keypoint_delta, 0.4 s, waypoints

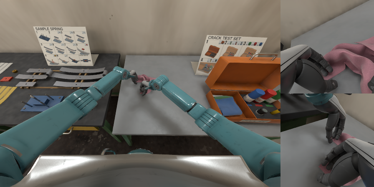R 15 559 409, -28 95 -14, -25 7 97, 20, tips 15 29 124, 21 64 125, 4 64 125. L -33 560 526, 34 94 -2, -7 1 -100, 21, tips 15 -29 124, 21 -64 126, 4 -65 125. Base. Head 0 54. Camera 1399, 0 81 58, 100 0 0

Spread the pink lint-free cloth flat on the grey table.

R503500484510500489498500495t500499500i500500500m500501501 L494502498500500501500500491t500500500i500500499m500499501 B500500500
